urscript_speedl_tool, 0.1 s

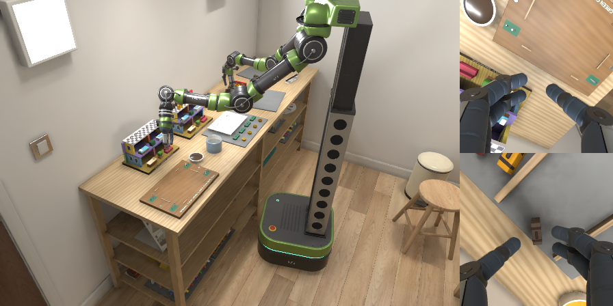R -2 1094 2303, 0 100 0, 57 0 -82, 38, tips 0 -29 146, 12 27 146, -12 27 146. L -284 957 1363, 0 100 0, -4 0 -100, 23, tips 0 21 146, 12 -20 147, -12 -20 146. Base. Camera 2000, 1 59 80, 100 -1 0

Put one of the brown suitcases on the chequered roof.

speedl(in_tool([0.000, 0.000, 0.060, 0.00, 0.00, 0.00]), a=5) # right
rq_move(215) # right
set_thumb([0.000, 0.080, 0.000]) # right
set_index([0.000, -0.080, 0.000]) # right
set_middle([0.000, -0.080, 0.000]) # right
speedl(in_tool([0.000, 0.000, 0.000, 0.00, 0.00, 0.00]), a=5) # left
rq_move(208) # left
set_thumb([0.000, 0.000, 0.000]) # left
set_index([0.000, 0.000, 0.000]) # left
set_middle([0.000, 0.000, 0.000]) # left
set_base([0.000, 0.000, 0.00])
